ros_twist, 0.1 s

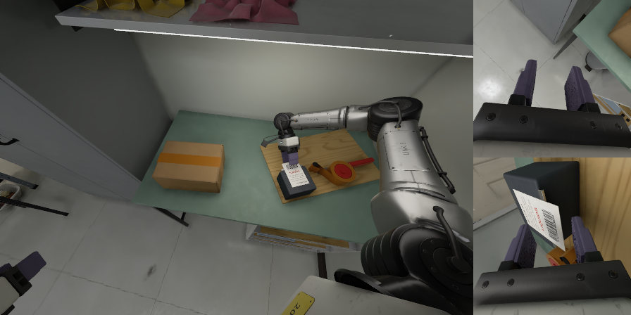R 346 -447 99, -69 32 -65, 59 -27 -76, 50. L 482 336 283, 65 -14 -74, -21 -98 0, 40. Base. Camera 214 -43 697, 41 -33 -85, -62 -78 0

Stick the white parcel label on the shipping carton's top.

right_twist: {linear: {x: -0.031, y: 0.015, z: -0.020}, angular: {x: 0.00, y: 0.00, z: 0.00}}
right_gripper: {position: 0.050}
left_twist: {linear: {x: 0.000, y: 0.000, z: 0.000}, angular: {x: 0.00, y: 0.00, z: 0.00}}
left_gripper: {position: 0.040}
cmd_vel: {linear: {x: 0.000, y: 0.000}, angular: {z: 0.00}}
